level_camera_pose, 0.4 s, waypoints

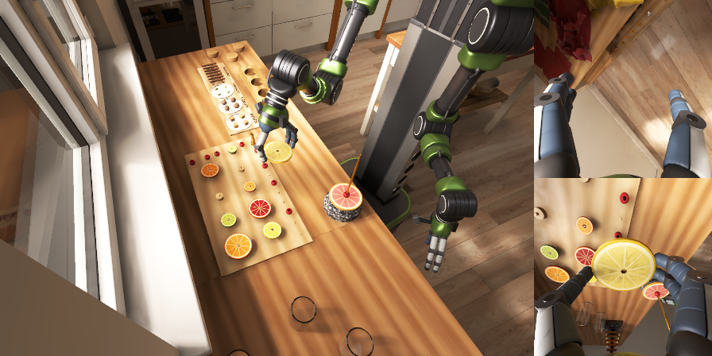R 28 636 597, 10 99 -14, 78 0 63, 81, tips 0 -50 145, 12 48 146, -12 49 146. L 537 923 398, -8 89 -45, 39 45 80, 126, tips 0 75 145, 12 -74 147, -12 -74 147. Base. Camera 1640, 0 79 61, 100 0 0
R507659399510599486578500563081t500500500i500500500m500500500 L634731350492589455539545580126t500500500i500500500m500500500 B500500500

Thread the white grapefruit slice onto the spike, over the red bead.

R529642389514598489565500576067t500504500i500496500m500497500 L634731350492589455540545580126 B500501500
